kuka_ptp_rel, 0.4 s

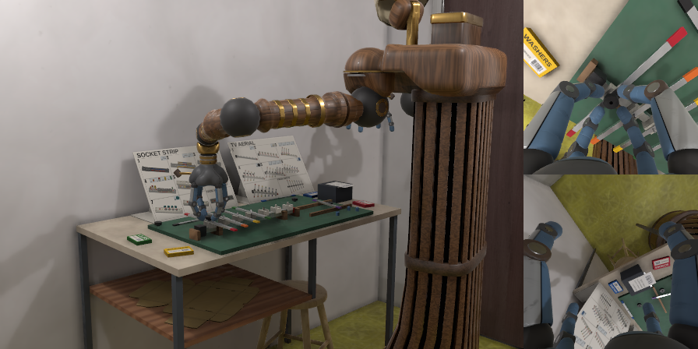R joints 102 116 -95 106 114 -79 -89, 450 -677 318, 0 0 -100, 0 100 0, 195, tips 0 -110 179, 109 0 179, 0 109 179, -109 0 179. L joints 69 89 -102 114 84 -79 -153, 595 384 91, 0 0 -100, 95 -32 0, 38, tips 0 29 179, 29 0 179, 0 -29 178, -29 0 179. Torso joints 343. Base. Camera -612 1918 573, 53 -83 -17, -84 -54 0

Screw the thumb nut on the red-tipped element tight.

R: PTP_REL {A1 0.01, A2 0.05, A3 0.07, A4 -0.05, A5 0.07, A6 -0.07, A7 -0.03}
L: PTP_REL {A1 0.42, A2 -1.47, A3 1.33, A4 0.05, A5 -0.78, A6 -1.47, A7 40.84}
L: GRIP(38.5)
SET_torso({t1 -0.9})
